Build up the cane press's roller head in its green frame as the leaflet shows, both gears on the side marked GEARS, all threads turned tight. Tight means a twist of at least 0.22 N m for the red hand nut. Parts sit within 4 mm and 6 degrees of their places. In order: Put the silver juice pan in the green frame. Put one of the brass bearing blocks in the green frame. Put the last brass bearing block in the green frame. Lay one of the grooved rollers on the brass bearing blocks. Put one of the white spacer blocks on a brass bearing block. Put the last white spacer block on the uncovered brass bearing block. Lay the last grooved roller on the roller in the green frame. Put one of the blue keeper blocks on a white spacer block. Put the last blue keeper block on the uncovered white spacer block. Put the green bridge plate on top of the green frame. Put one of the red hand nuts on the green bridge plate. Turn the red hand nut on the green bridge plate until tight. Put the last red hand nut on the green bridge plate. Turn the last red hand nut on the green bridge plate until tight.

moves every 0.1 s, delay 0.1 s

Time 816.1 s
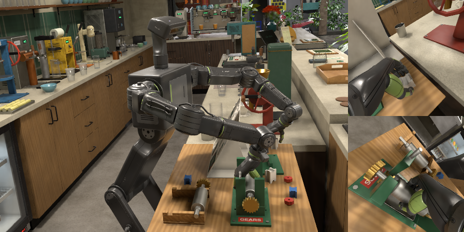C516 R562679580526596505404526511035t515521624i520571626m504572626r488574622l472575610e507598560 L619683722514595527590500456042t515482624i521424625m504425625r487424622l472422609e588602740

hold
hold
R499500500t498519496i500489498m500493498r500497499l500499500 Lt500488500i500511500m500512500r500512500l500513500
Rt499500500i500499500m500499500r500500501l501500500
Rt501497500i500503500m500503500r500502500l500502500 Lt500492500i500508500m500507500r500507500l501507500
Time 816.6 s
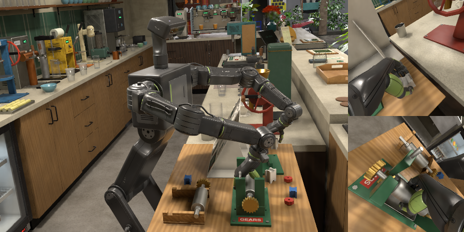C516 R562680580526596505404526511035t514521624i520571626m504571626r488574622l472575609e508599560 L619683722514595527590500456026t515474625i521432625m504433626r487433622l472432609e588602740

Rt501496500i500505500m500505500r500505500l500504500 Lt501490497i500504499m500502499r500504500l501503500
Rt501491500i500510500m500511500r500510499l499510500 Lt503474490i499512496m500505497
Rt500488500i500511500m500510500l500508500 Lt505461482i499520493m500510496l500502500
Rt500493500i500507500l500505500 Lt504462481i499522491m500512495r501508497
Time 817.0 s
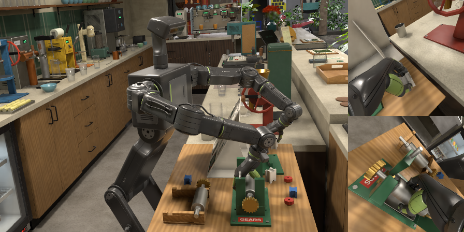C516 R562679580526596505404526511050t515514624i520579626m504580626r488581622l472583610e508598560 L619683722514595527590500456022t516470624i521433625m504434625r487435622l473435609e589602740

Rt500498500m500502499r500501500 Lt504462482i499525491m501514495r501509497l500502500
Lr501508497
Ri501500500 Lt502465483i500524491m501512495r501506498
R498494500 L498493499t500467485i501521493m500510496r500504499
